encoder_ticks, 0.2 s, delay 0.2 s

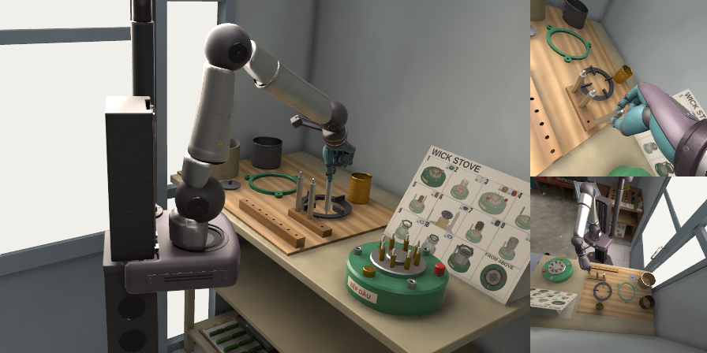R joints 11 8 29 113 37 34 -67, 453 198 200, 2 3 -100, 57 82 4, 3, tips 15 34 124, 16 60 125, 7 45 63, -10 42 57, -22 41 51. Torso joints 616. Base. Camera -98 -1204 776, 23 90 -37, 97 -22 6
2178,2144,2373,3335,2474,2430,1290,3,15,34,124,16,60,125,7,45,63,-10,42,57,-22,41,51,616,0,0,2048

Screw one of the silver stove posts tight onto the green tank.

2312,2153,2306,3214,2486,2719,1070,0,18,54,117,19,41,118,7,45,62,-10,42,56,-22,42,50,616,0,0,2048
